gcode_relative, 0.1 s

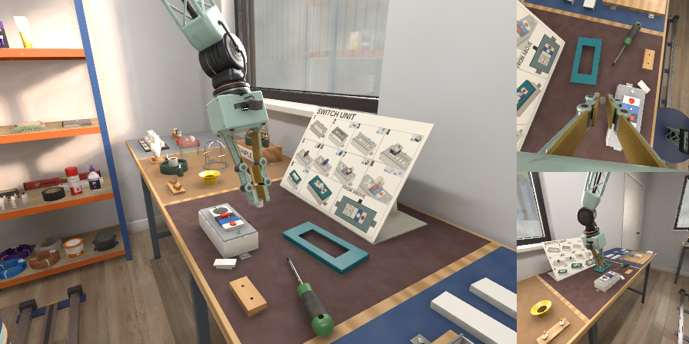R 724 -129 103, 6 -34 -94, -99 -10 -3, 18. Base. Camera 412 -710 390, 45 83 -33, 87 -48 -3

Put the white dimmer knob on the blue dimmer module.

G91 G1 X-18.3 Y0.2 Z0.5 A0.0 B0.1 C-1.1 S7.6
